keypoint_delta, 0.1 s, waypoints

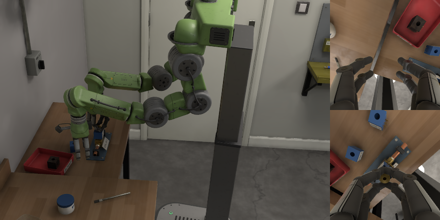R -266 1053 1517, 0 100 0, 76 0 65, 0, tips 19 -5 147, 18 3 145, -18 4 146, -18 -3 146. L -300 1013 1285, 0 100 0, -29 0 96, 56, tips 18 36 146, 18 -36 147, -18 -36 146, -18 36 146. Base. Camera 1164, 2 53 85, 100 -4 0

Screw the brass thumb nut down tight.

R499500500497500513506500488t500509496i500491496m500488494r500512494 L499500499503501497500501505t500501500i500501499m500500500r500501500 B500500500
